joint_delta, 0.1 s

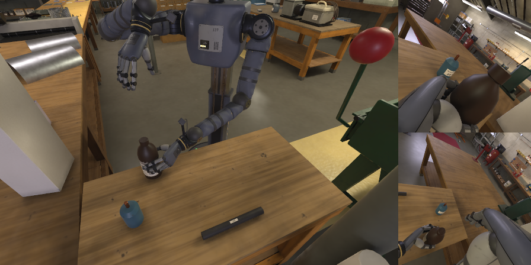R joints 92 28 -70 102 -119 98 -114, 568 -74 417, 0 0 -100, 100 0 0, 96, tips 15 -12 123, 21 106 124, 4 106 125, -13 107 122, -28 104 102. L joints 20 -2 -29 67 21 -6 68, 648 -67 100, 39 -89 -24, -92 -40 -1, 74, tips 15 -9 125, 20 -102 126, 3 -94 126, -14 -95 122, -27 -94 107. Torso joints 861. Camera 1035 340 699, -68 -31 -67, -40 92 -2

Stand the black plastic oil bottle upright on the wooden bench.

R500500500501500500501500 L499501500501499498500485t503468494i501511502m500508500r500503500l500498500
